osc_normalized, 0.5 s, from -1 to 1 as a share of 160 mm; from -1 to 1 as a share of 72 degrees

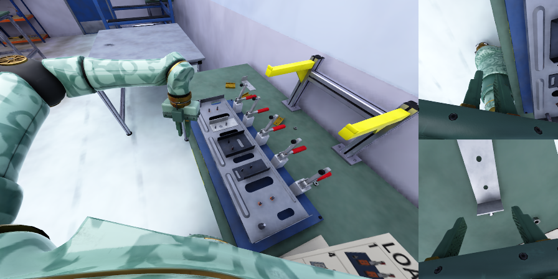R 76 -676 76, -2 19 -98, -99 -13 0, 72. L 445 161 204, -18 -1 -98, 0 -100 0, 18. Base. Head 10 52. Camera 132 12 592, 61 11 -79, 17 -98 0

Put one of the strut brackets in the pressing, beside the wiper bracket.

[-0.003, -0.012, -0.014, -0.001, 0.000, -0.009, -0.31, 0.000, 0.000, 0.000, 0.000, 0.000, 0.000, 0.67, 0.000, 0.000, 0.000, 0.000, 0.000]
